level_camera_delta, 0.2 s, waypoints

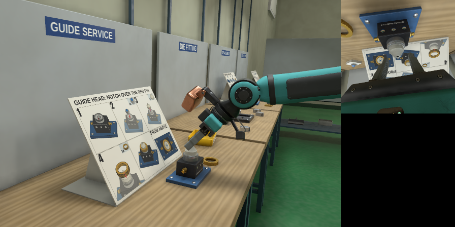R 73 254 801, -63 75 20, -30 0 -95, 52. Camera 368, 1 20 98, 100 -3 0

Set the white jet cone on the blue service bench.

R500517499500500500500
